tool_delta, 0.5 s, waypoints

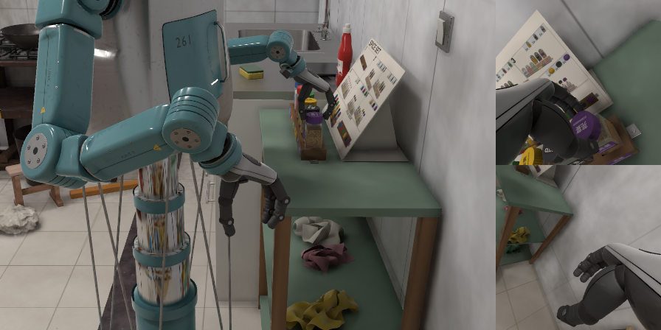R 10 467 807, 0 100 0, 86 0 51, 54, tips 15 12 124, 21 81 126, 4 81 125. L 197 555 1567, 1 100 0, -99 0 -16, 50, tips 15 -14 125, 21 -79 125, 4 -79 125. Base. Camera 680, 1 41 91, 100 -1 0

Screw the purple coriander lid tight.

R500501500500500500499t500501500i500500500m500500500 L498498499501499416501t500500500i500500500 B500500500
